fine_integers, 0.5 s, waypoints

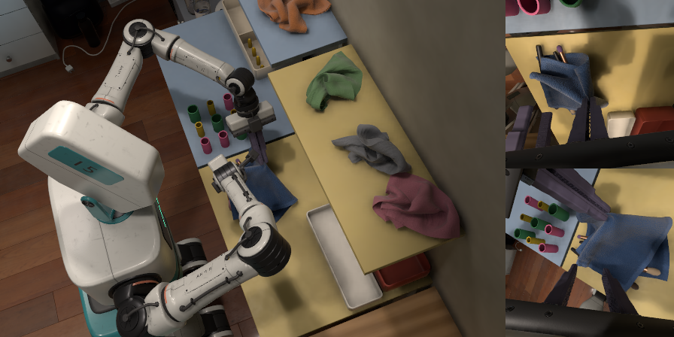R 337 129 109, 4 43 -90, 25 -88 -41, 51. L 451 157 114, 1 -44 -90, 100 8 -3, 3. Base. Camera 267 -600 1515, 9 46 -88, 93 -35 -9
33699,12911,10874,-26858,-3277,-1261,5100,45078,15667,11438,18862,20537,-4711,330,0,0,0

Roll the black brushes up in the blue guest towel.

32832,13875,10490,-27030,-1465,-1825,5400,45040,15724,11494,18868,20553,-4743,0,21,4,0
